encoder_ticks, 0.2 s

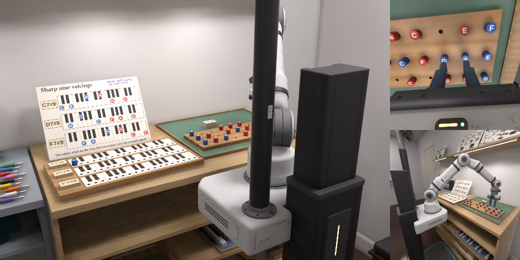R joints 35 40 88 1 53 -35, 548 -346 83, -1 2 -100, -1 -100 -2, 31. Torso joints 495. Base. Camera -757 701 586, 83 -45 -33, -48 -88 -2
2452,2506,3049,2054,2647,1646,31,495,0,0,2048

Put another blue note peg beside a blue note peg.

2491,2549,2975,2050,2676,1610,31,495,0,0,2048
